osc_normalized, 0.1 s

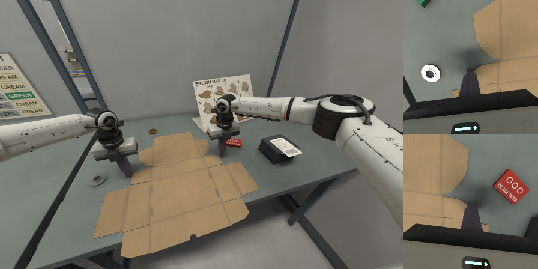R 576 -246 815, 0 -1 -100, 0 -100 1, 0. L 578 163 815, 0 1 -100, 0 -100 -1, 0. Base. Camera 154 -25 1275, 77 -23 -59, -28 -96 0

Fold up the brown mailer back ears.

[0.004, 0.009, 0.048, 0.096, 0.000, -0.001, 1.00, 0.001, -0.016, 0.054, -0.083, -0.002, 0.000, 1.00, 0.000, 0.000, 0.000]
